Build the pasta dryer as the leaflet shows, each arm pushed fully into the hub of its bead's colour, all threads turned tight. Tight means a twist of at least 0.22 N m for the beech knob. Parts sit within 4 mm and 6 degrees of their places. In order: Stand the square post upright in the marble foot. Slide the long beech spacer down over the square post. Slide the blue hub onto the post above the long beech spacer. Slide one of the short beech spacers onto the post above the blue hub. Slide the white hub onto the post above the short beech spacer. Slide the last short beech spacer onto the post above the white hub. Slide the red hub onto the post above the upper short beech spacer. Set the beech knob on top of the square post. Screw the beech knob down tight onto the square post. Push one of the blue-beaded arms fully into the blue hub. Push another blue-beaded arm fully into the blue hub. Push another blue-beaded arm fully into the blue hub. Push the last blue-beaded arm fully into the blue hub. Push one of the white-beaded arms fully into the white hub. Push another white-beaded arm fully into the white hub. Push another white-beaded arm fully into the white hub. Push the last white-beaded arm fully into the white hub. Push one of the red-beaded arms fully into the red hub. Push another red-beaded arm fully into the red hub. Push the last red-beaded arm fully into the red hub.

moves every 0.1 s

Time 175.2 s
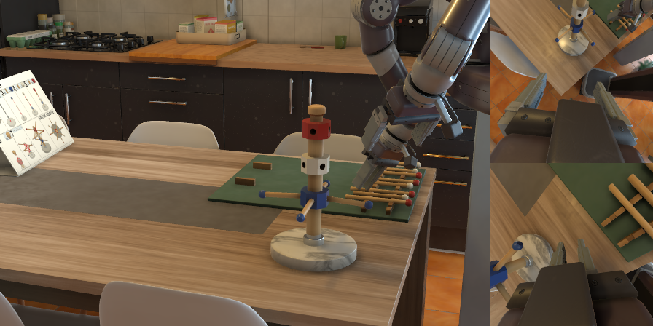C517 R571650698454588515570525567026e572535687 L565588578479579558594500534094e618494572

R527515553502478475500
R528512553501478477500
R528509550499480480500
R525507545499483483500
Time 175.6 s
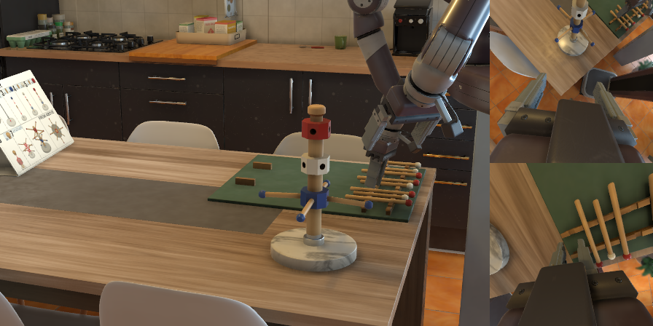C517 R583656719482598505550505587026e577532726 L565588579479579558594500534094e618494572

R522505538499485486500
R516504529499489490500
R511502521499493493500
R506501512500496495500
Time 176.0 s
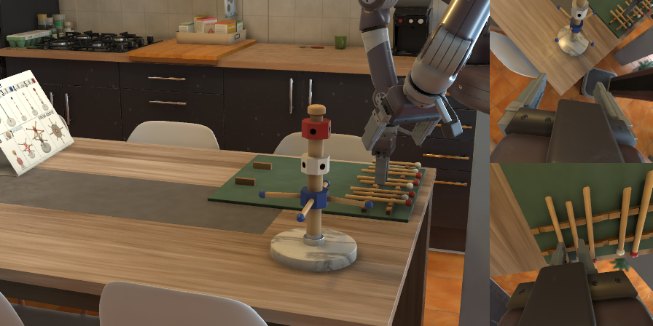C517 R590658732497600500534501594026e585532739 L565588579479579558594500534094e618494572

R503500505
hold
hold
R500499500
